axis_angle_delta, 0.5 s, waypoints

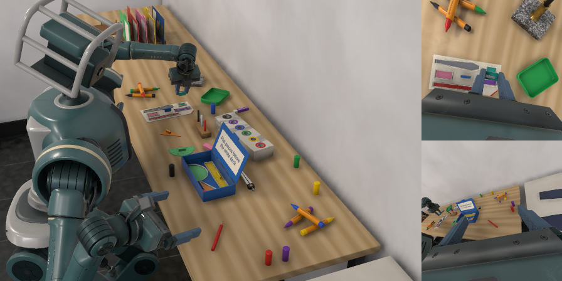R 305 -352 264, 73 62 -29, 58 -78 -23, 110. L 297 601 73, -13 40 -91, 96 29 -1, 27. Base. Camera 343 -1237 1020, 3 84 -54, 100 -4 0

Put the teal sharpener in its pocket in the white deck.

right position: 0.0 0.0 0.0
left position: -0.5 1.2 -2.4; rotation: 0.05 -0.14 0.99 3.2; gripper: 0.0
base: 0.0 0.0 0.0
